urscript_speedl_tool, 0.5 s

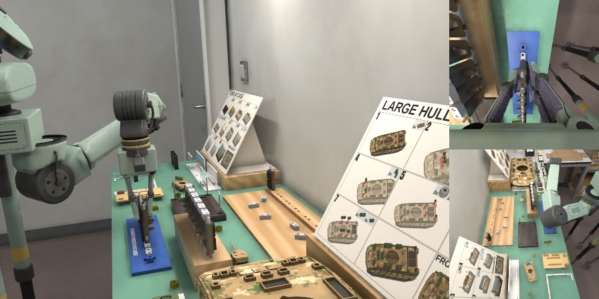R -214 348 956, 0 100 0, -97 0 -25, 18. Base. Camera 1275, -1 22 98, 100 6 0

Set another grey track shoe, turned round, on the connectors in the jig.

speedl(in_tool([0.000, 0.000, 0.033, 0.00, 0.00, 0.00]), a=5)
rq_move(255)
set_base([0.000, 0.000, 0.000])
